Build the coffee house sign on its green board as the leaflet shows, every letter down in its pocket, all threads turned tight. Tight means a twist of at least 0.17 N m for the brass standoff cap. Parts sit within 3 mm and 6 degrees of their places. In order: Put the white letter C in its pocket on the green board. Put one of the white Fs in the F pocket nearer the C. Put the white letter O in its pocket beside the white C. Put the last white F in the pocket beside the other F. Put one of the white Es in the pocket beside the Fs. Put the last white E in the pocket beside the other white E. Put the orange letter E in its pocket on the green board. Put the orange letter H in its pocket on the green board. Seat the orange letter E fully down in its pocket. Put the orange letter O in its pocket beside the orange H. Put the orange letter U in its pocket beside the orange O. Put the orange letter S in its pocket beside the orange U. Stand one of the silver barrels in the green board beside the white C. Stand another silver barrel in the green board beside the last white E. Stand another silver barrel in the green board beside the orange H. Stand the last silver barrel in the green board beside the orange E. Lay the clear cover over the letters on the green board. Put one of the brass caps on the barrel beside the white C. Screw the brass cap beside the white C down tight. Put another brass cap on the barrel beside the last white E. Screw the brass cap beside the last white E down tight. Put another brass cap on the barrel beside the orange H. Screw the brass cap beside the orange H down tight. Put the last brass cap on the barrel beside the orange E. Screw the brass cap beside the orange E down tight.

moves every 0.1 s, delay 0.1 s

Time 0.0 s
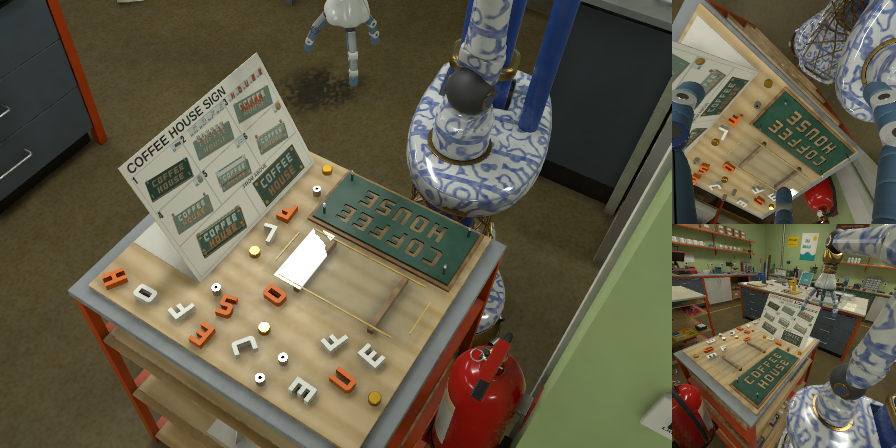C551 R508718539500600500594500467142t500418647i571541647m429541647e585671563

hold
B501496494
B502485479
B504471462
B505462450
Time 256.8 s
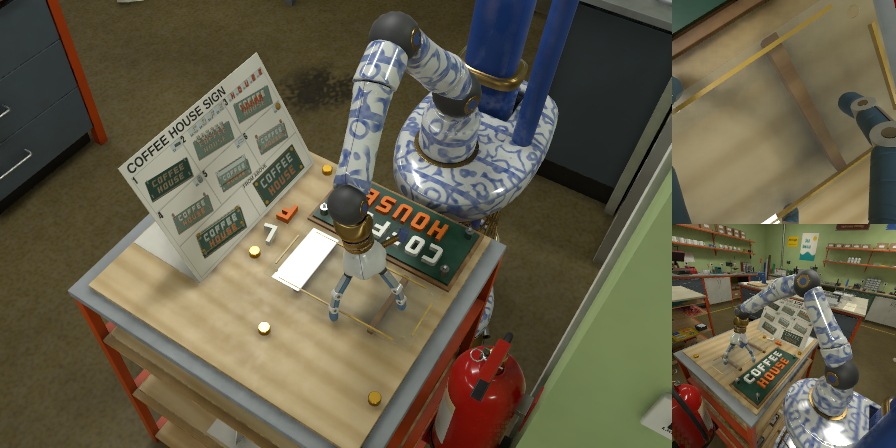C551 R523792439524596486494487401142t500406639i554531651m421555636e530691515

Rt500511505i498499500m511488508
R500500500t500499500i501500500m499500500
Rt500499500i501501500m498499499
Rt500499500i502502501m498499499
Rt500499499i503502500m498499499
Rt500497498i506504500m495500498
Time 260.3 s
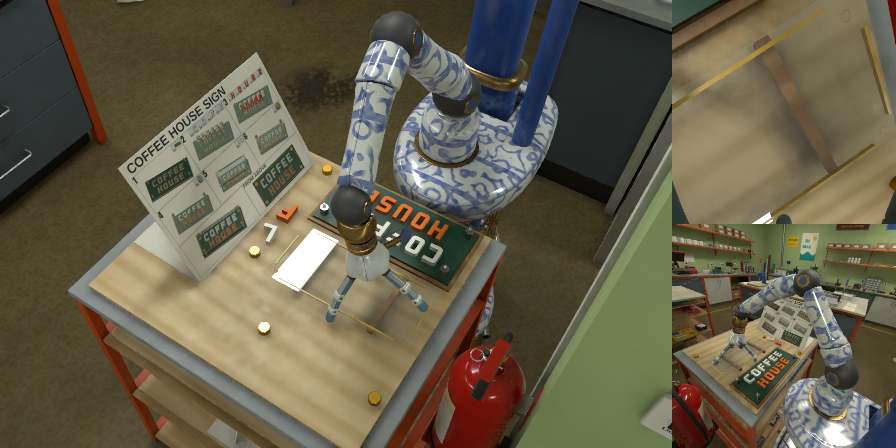C551 R524792437523596485496485401142t500393629i593554631m407554631e531691515

hold
hold
hold
Rt500508506i496498502m505498503
Rt500513511i491495506m510495507
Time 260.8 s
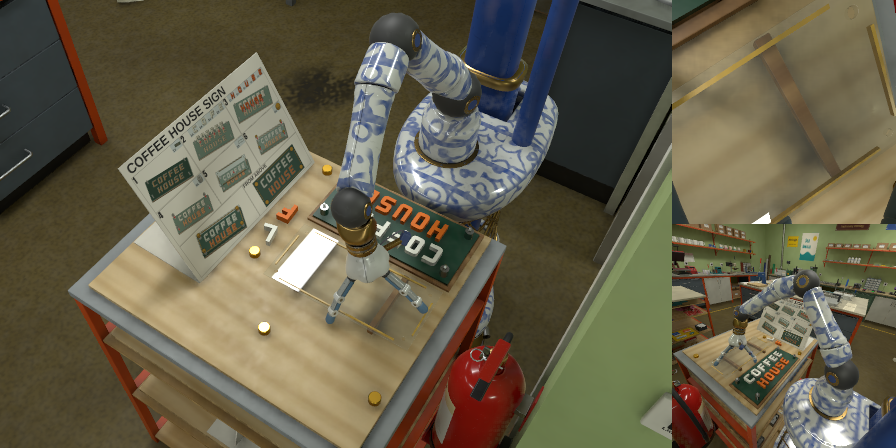C551 R524793437523596485496485401142t500394630i593554631m407554631e531691514

Rt500513510i490495506m510494507
Rt500500499i490495507m498501498
Ri491495507
Ri490494508
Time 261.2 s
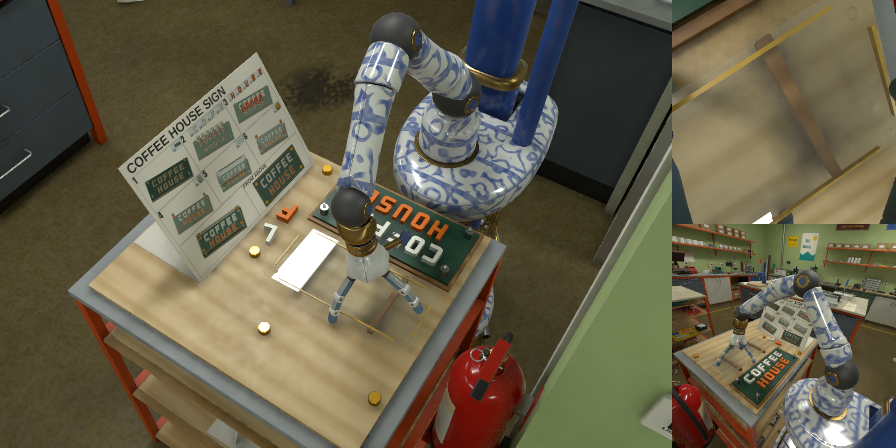C551 R524793438523596485496486401142t500400635i582548638m411553633e531691514

Ri490494507m498500499
Rt500503502i495497502m505496504
Rt500514507i482489505m519488512
Rt500524511i467481506m533480516
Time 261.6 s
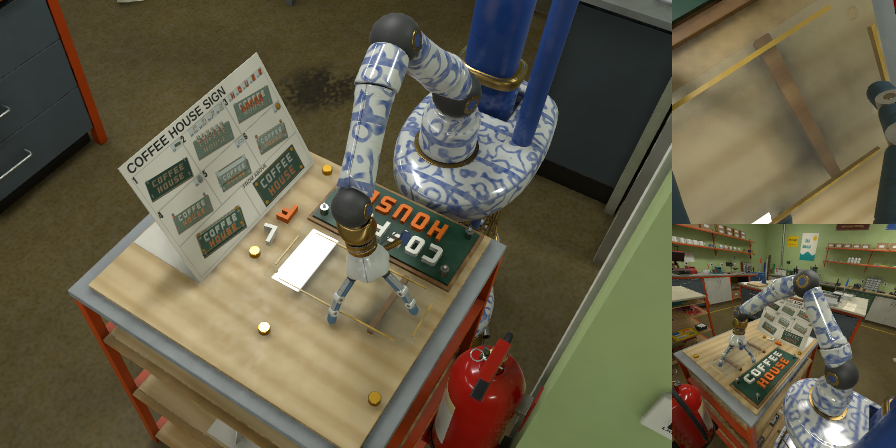C551 R524793437523596485496485401142t500401634i572542645m411552633e531691514

Rt500527510i464479504m536478515
Rt500532512i469482502m538472513
Rt500531512i475486502m535469513
Rt500529511i481489501m531466512
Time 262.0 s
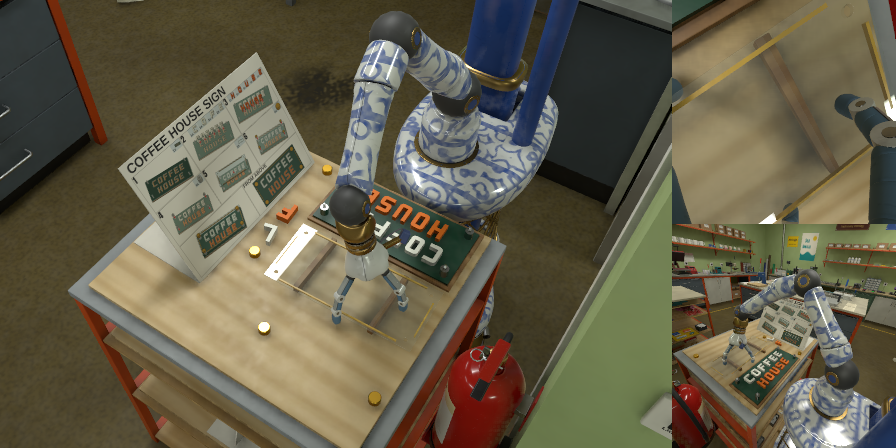C551 R524792438524596484496485401142t500407638i550528651m422555637e531691515

Ri483491501m529464513
Ri506503499m529464512
Ri509505498
Ri511506498
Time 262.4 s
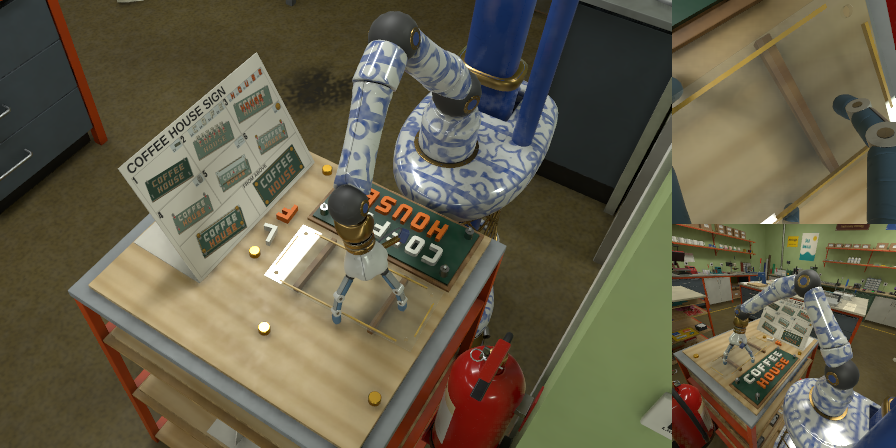C551 R524792438525596484496485401142t500406638i551529651m422555636e530691515

Ri509505498
Ri504502500
Ri496497502
hold
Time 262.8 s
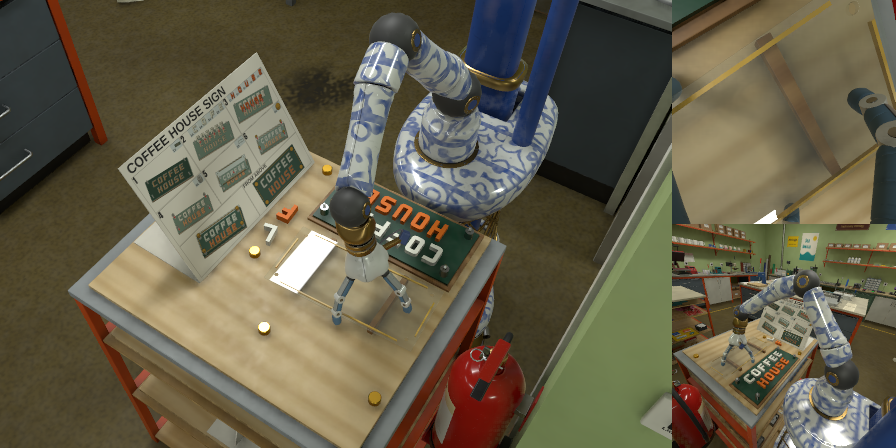C551 R524792438524596485496486401142t500405638i560535649m422555636e531691514

hold
Ri489494501
Ri487493501
Ri485492502
Ri482490501
Ri481490501
R501500500i481490501
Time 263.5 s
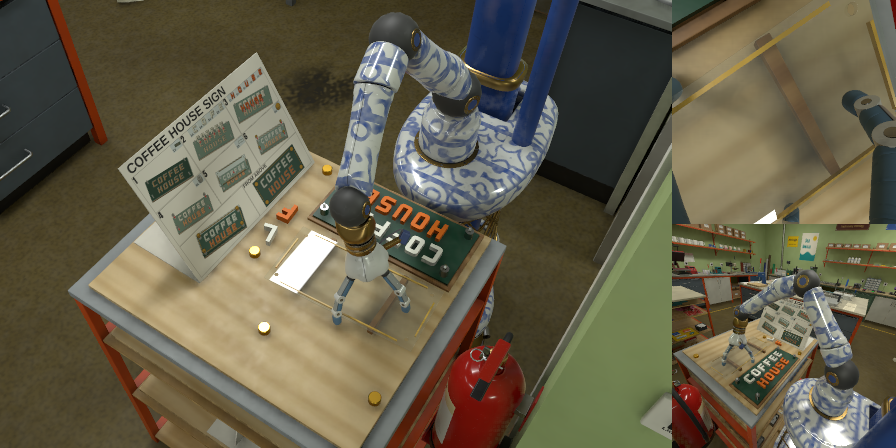C551 R524792438524596485496485401142t500406638i556532650m421555636e530691514

R500497500
R501495499
R501494499i507503500
R500494500i515507499
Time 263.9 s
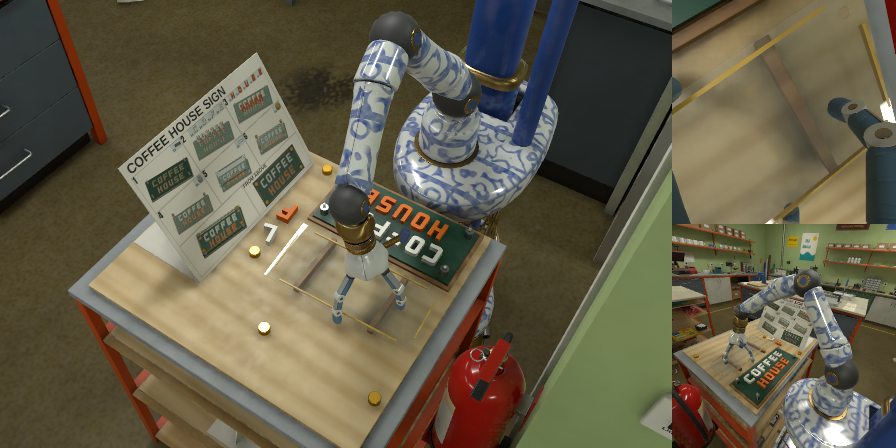C551 R524791438525596485496485401142t500405638i543526651m422555636e531691515

Ri516508498
Ri507504499
Ri499500500
Ri496498501
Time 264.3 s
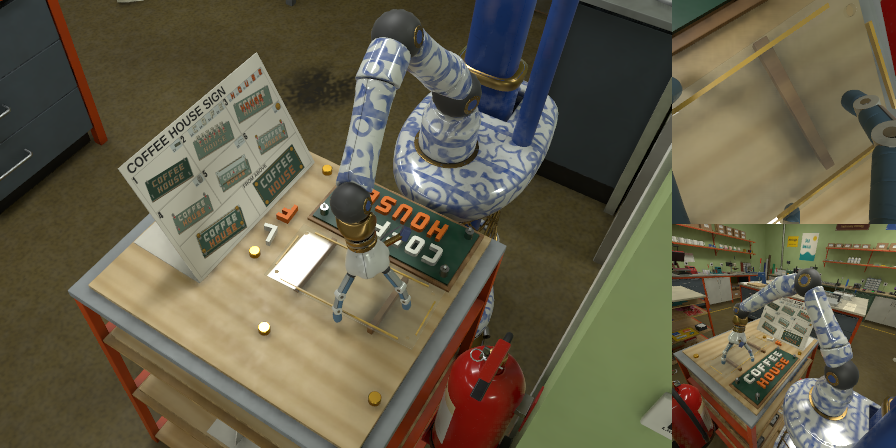C551 R524790437524596485496485401142t500405638i557532650m422556636e532690515

R500496500
R500492500
R500486501
R501479501
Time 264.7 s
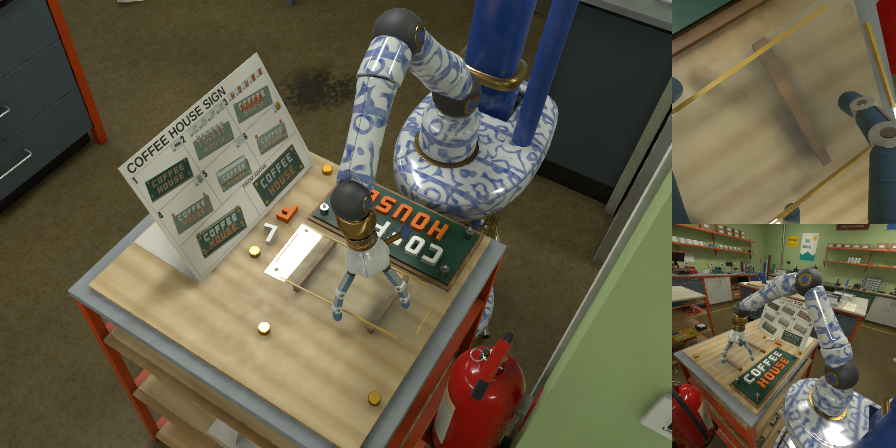C551 R524787437524596485496485401142t500406638i554531651m422556636e532690516

R504479506
R509485516
R513491524501501500500
R515496527
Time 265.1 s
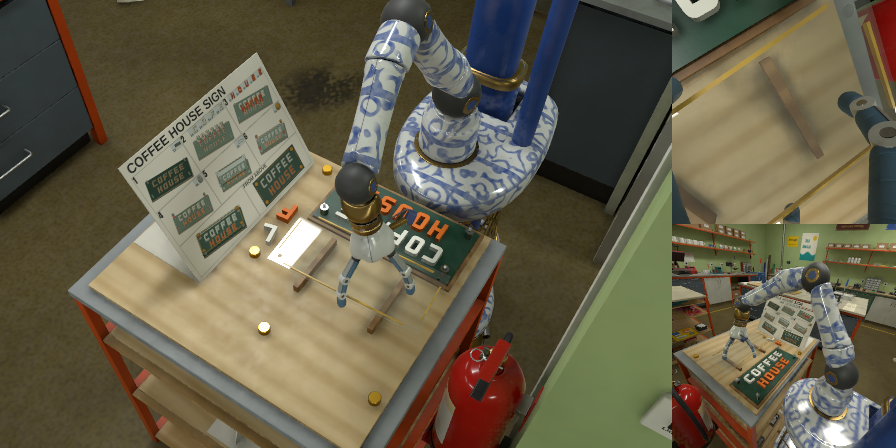C551 R527780442523596484496485401142t500406638i554531651m422556636e536685520

R516499528501501499500
R516500529
R516500529501501500500
R516500528
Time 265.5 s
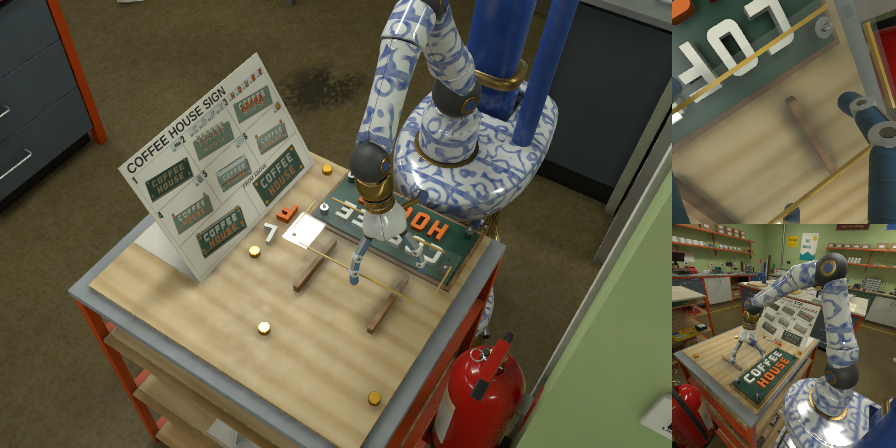C551 R534780454524596484494485401142t500406638i554531651m422556636e543679529

R516500527
R516500528501501499500
R516500528502501499500
R516500527
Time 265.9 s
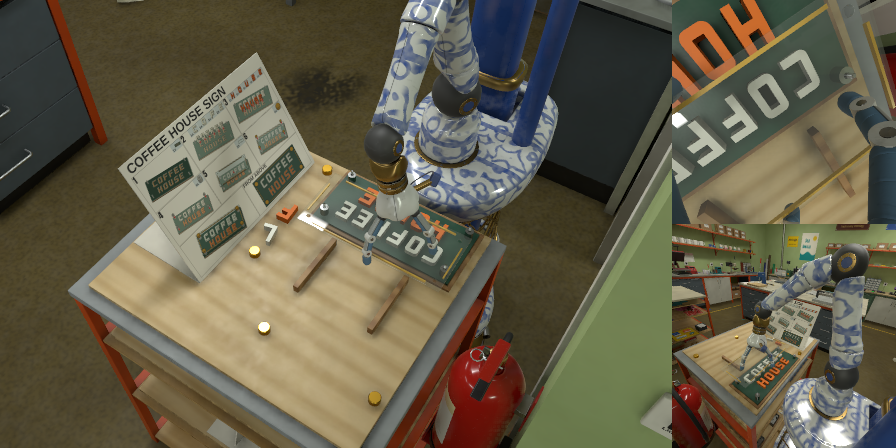C551 R541780467524596484492485401142t500406638i554531651m422556636e553674536

R515500525501501500500
R513501522
R509503517
R506505511
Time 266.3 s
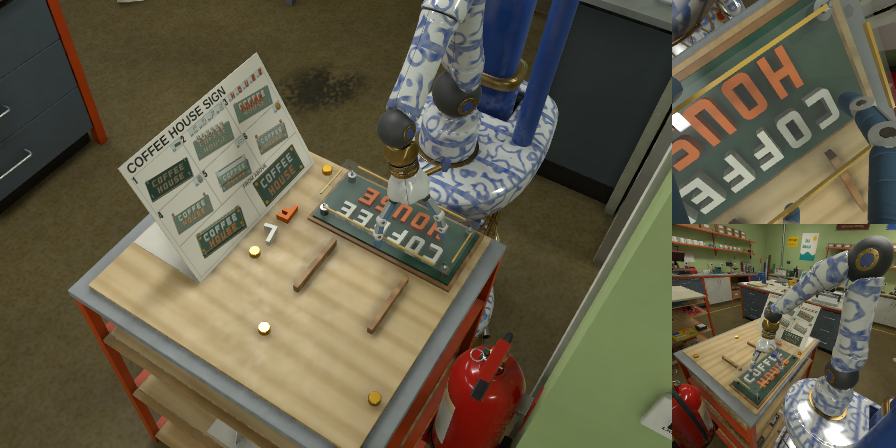C551 R547781477524596484491486401142t500406638i554531651m422556636e564671542

R503504506
R501501502501500500500
hold
hold
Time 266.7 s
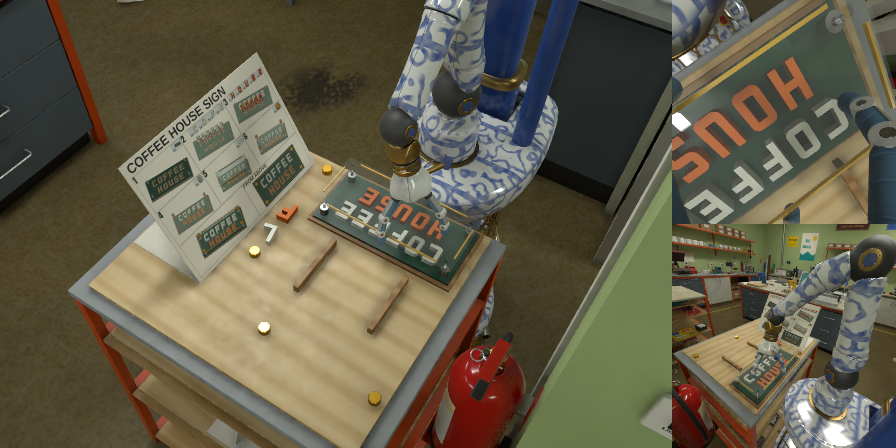C551 R548783479525596485491487401142t500406638i554531651m422556636e566671543

hold
R500501498500500500500
R500502497499500499500
hold
R500501500
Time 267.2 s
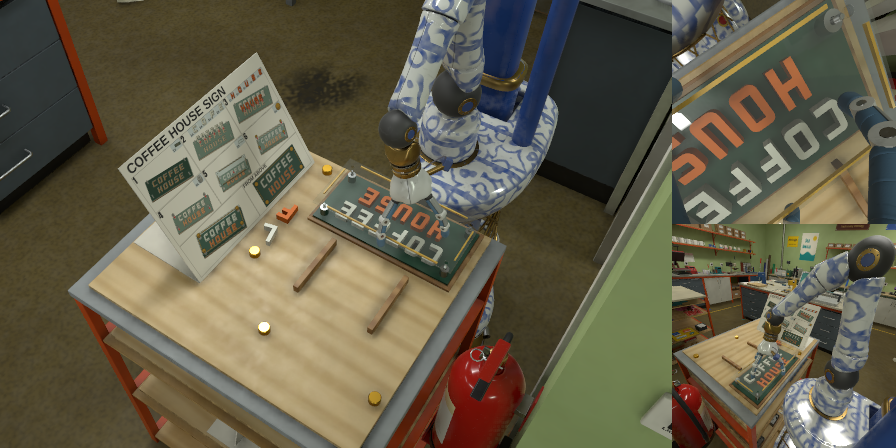C551 R548783478526595484491486401142t500406638i554531651m422556636e564671542

R501503501
R500504501
R500504500
R500505500
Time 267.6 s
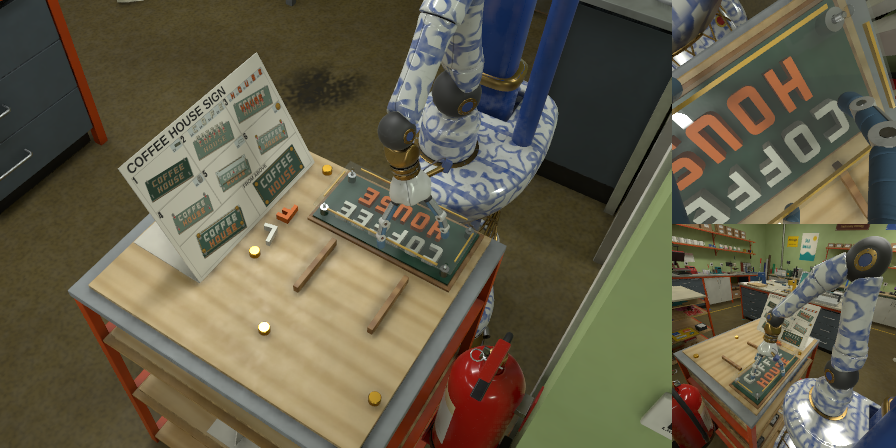C551 R548785478526595484491486401142t500406638i554531651m422556636e563671542

R500505500
R500504501
R500504501
R500503500
